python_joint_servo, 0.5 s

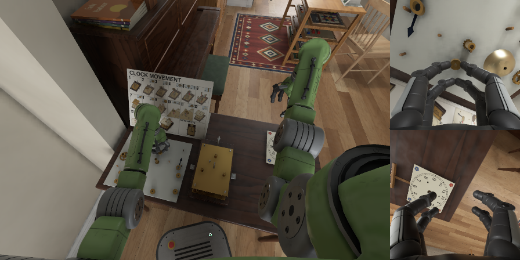R joints 35 22 62 28 58 -145 23, 520 -501 204, 0 0 -100, 100 0 0, 69, tips 18 -43 146, 18 43 147, -18 43 147, -18 -43 147. L joints -16 -1 55 46 43 -124 -26, 523 68 41, 0 0 -100, -8 100 0, 15, tips 19 17 146, 18 -15 146, -18 -6 143, -18 7 143. Torso joints 710. Base. Camera 104 -18 765, 55 -12 -82, -21 -98 0
right.servo_j([0.605, 0.388, 1.080, 0.480, 1.015, -2.536, 0.409])
right.gripper.move(0.069)
right.move_thumb(0.018, -0.043, 0.146)
right.move_index(0.018, 0.043, 0.147)
right.move_middle(-0.018, 0.043, 0.147)
right.move_ring(-0.018, -0.043, 0.147)
left.servo_j([-0.285, -0.023, 0.962, 0.799, 0.750, -2.161, -0.455])
left.gripper.move(0.015)
left.move_thumb(0.019, 0.017, 0.146)
left.move_index(0.018, -0.015, 0.146)
left.move_middle(-0.018, -0.006, 0.143)
left.move_ring(-0.018, 0.007, 0.143)
torso.move(0.710)
base.move(0.000, 0.000, 0.000)

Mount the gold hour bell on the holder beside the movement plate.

right.move_ring(-0.018, -0.044, 0.147)
left.servo_j([-0.285, -0.021, 0.938, 0.802, 0.731, -2.128, -0.474])
left.gripper.move(0.001)
left.move_thumb(0.019, 0.010, 0.144)
left.move_index(0.018, -0.006, 0.143)
left.move_ring(-0.018, 0.008, 0.144)
